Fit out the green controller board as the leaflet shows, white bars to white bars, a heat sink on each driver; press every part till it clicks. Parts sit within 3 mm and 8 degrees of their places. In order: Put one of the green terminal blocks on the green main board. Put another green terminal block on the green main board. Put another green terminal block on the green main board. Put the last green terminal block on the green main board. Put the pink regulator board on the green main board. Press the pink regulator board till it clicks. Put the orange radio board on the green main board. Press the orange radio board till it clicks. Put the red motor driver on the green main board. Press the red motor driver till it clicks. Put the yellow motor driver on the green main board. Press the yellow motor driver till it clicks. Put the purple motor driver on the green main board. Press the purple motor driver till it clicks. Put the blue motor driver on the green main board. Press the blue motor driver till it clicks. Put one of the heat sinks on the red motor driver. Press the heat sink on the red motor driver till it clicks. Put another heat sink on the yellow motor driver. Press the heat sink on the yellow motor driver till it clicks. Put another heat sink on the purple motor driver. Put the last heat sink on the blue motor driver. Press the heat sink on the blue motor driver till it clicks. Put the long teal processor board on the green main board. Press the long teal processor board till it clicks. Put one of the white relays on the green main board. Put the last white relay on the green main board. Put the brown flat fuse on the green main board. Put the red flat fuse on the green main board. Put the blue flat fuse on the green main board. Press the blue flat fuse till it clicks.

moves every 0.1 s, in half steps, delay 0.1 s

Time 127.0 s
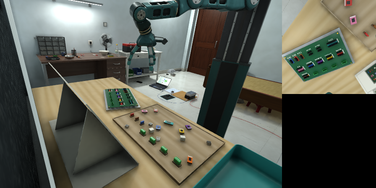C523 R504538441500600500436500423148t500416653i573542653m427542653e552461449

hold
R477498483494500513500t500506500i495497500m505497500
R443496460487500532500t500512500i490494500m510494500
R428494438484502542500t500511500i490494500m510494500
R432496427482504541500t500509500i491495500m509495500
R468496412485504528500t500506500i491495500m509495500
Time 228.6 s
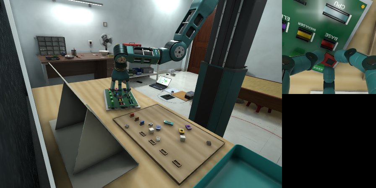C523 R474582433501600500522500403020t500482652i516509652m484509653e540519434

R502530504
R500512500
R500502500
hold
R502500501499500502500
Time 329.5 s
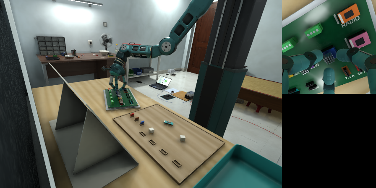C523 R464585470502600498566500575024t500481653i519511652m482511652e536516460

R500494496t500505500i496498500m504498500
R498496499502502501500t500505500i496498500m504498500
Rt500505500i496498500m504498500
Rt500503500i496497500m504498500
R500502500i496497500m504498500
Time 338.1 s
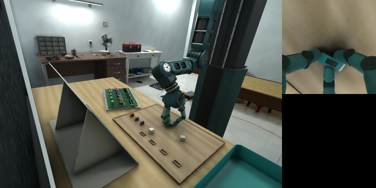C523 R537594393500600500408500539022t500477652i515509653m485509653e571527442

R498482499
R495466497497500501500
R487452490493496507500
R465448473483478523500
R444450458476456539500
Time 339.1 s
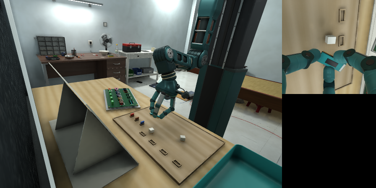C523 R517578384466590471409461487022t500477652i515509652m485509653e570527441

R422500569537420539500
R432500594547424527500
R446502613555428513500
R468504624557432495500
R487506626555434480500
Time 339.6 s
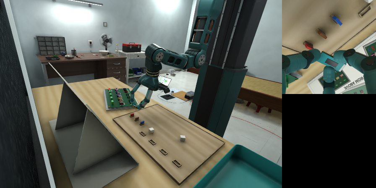C523 R498578403462589473457457420022t500477652i515509652m485509653e567527440

R502506626550434465500
R502508621543434458500
R473512603529436469500
R444518578515442483500
R450532546507460493500
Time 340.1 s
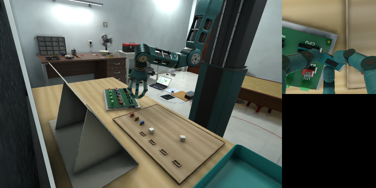C523 R495580435497600497510497401022t500477652i515509652m485509653e561526440

R473540521503480499500
R490530505
hold
hold
hold
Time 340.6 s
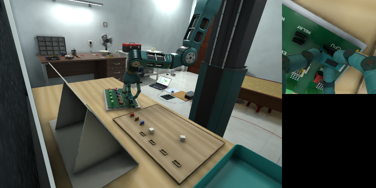C523 R488587442501600500528499404022t500477652i515509652m485509653e557525440

R500504500502500501500
R502508501503502499500
R503510499
R501508498
R500508500
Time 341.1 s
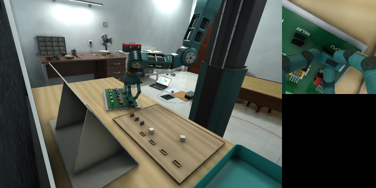C523 R488588442501600501528501404022t500477652i515509652m485509653e556525440

R500506500
hold
hold
Rt500487500i509505500m491505500
Rt500485499i508505499m492505499
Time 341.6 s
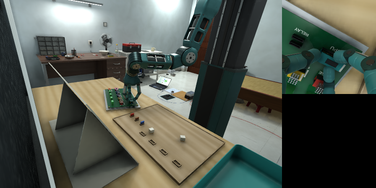C523 R488589442501600501528501404022t500476652i515509652m485509652e556525440

Rt500484498i508505498m492505498
Rt500498500i505503500m495503500
Rt500505501i501501501m499501501
Rt500507502
Rt500505501i498499501m502499501
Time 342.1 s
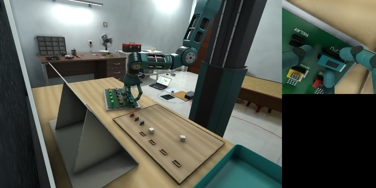C523 R488590442501600501528501404043t500465652i524514652m476514652e556525440

hold
hold
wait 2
R500484500t500505500i496498500m504498500
R500470500500498500500
R501472498500488500500t500505500i496497500m504497500
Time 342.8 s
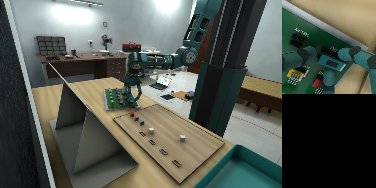C523 R488588441501600501528501404036t500470653i521512652m479512653e556525440

R501484494500478500500t500505500i496497500m504497500
R500492496500472500500t500505500i496497500m504497500
R499496497500470500500t500505500i496497500m505497500
R500498500499470502500t500505500i495497500m505497500
R500500500499472502500t500505500i495497500m505497500
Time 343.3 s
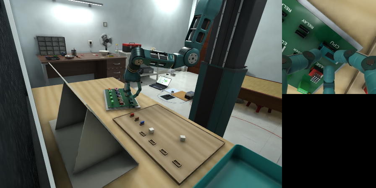C523 R488584441500600501545501411020t500479653i515509653m485508653e560526441

R500500500500472500500t500505500i495497500m505497500
R500500500500472500500t500505500
R500500500498472499500t500505500
R502500501498474499500t500501499i498499499m501499499
R502502501499484502500t500504498i494497497m505497497
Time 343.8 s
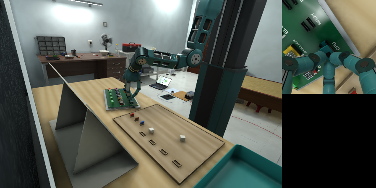C523 R488584441500600500567500426005t500487653i509505653m491505653e564526442

R500506500t500503500i500500499m499500500
R500510500500498500500i501501501
R500512500
R500510500
R498508499
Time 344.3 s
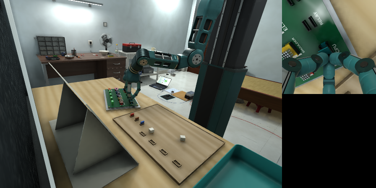C523 R488586441500600500573500431003t500490652i509505653m491505652e566527443

R500508500
R500510500
R500512500
R500514500
R500522500
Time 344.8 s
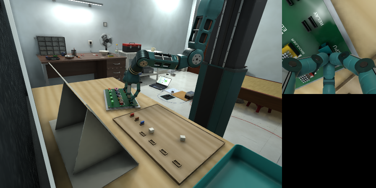C523 R488587441500600500573500431002t500491652i508505652m492505652e565526443

R501526498t500499500
R501524498
R501520498i501500500
R501512498t500499501
R501502498
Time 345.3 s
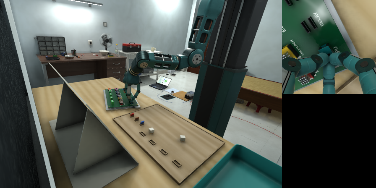C523 R488588441499600500573501431002t500491652i508505652m492505652e565526443

R501492498t500501500i498499499m502499499
R501480498t500505498i493496497m506496497
R502470501t500499500i500500501m500500501
R502468501m499501501
R500480500
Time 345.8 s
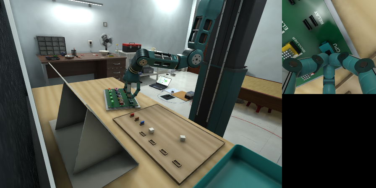C523 R488585441500600500573500431001t500491652i507504652m493504652e566527443

hold
hold
R500500500t500501500
R504498498t500498500i503502500m497502500
R516492482t500492500i508505500m492504500
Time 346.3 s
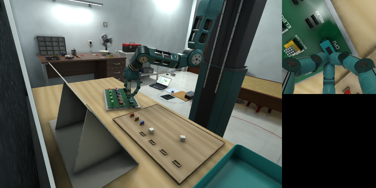C523 R488582441500600500573500431003t500490652i508505653m492505653e566527443

R530486462500498500500t500487500i512507500m488507500
R550488435500496500500t500489500
R568496410500496500500
R578500398500494500500
R581500393498494499500
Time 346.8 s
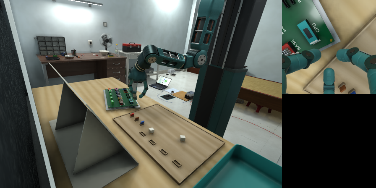C523 R498580428500600501574501433029t500477652i520511653m480512652e572527443

R582500391498494499500
R583500389498494499500
R583502389499494497500
R584502388499494497500
R584500388499494497500
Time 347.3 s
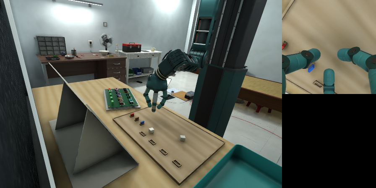C523 R520580399499600501578502437031t500476652i521512653m479512652e573527441

R583502389498494496500
R577510395498494496500
R570520407
R550534435498498499500
R528540463498498499500
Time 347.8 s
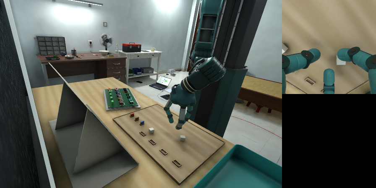C523 R541582372499600501581501441031t500476652i521512653m479512652e571525425

R511528486
R503510495
hold
hold
R500504500
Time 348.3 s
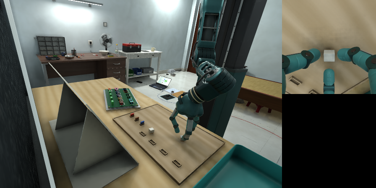C523 R545588367500600500581500442031t500476652i521512653m479512652e571524421

R500508500
R500514500
R500516500
R500516500
R500510500
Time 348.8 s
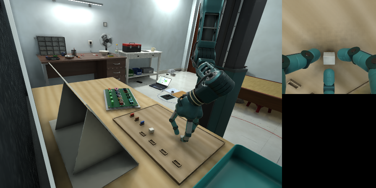C523 R545590367500600500581500442031t500476652i521512653m479512652e571523421

R500506500
hold
hold
hold
Rt500505500i495497500m505497500
Rt500511500i491495500m510494500
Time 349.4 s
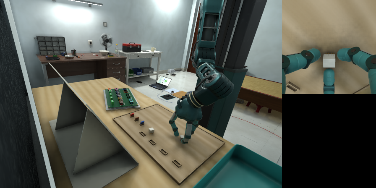C523 R545592367500600500581500442031t500476652i520512653m479512652e571523421

Rt500503499i495497498m505497498
Rt500501500i498499500m501499500
Rt500505498i494496497m505497497
Rt500511496i487492494m513492494
Rt500512495i485491492m515491492
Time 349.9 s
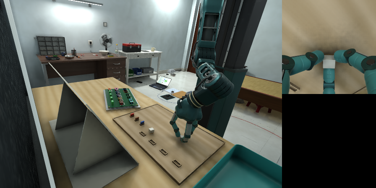C523 R545592367500600500581500442018t500483652i515509653m485509652e571523421

Rm514492493
hold
Ri485491492
Rt500511495m515492492
Ri484491491
Rm515491492
R499496502t500512494m516491491
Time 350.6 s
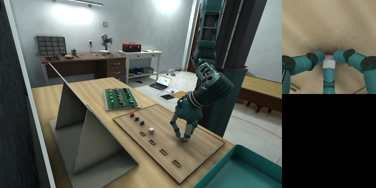C523 R545592367500600500581500442016t500484652i514508652m486508652e571523421

R499490502i483491490
R499474502t500513494i483490490m517491491
R495456504i482490490m517491490
R476448520498506499500m517490490
R446450544496514500500
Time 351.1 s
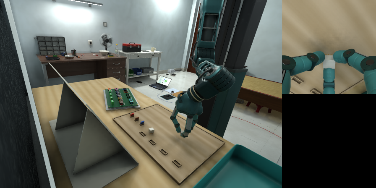C523 R544585368500600500581500442016t500484652i514508652m486508652e571524422

R423464570497520501500t500514493i480489488m519490489
R415480591502524501500
R415492603504526500500
R415498603503526499500m519490489
R413500601503528499500
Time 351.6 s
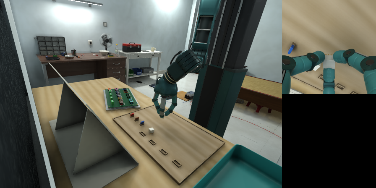C523 R524578389500600499568499426016t500484652i514508652m486508652e569526432

R413500601502530501500
R414500604502532501500
R416502605503534502500
R419502607503536502500
R422500609502538501500
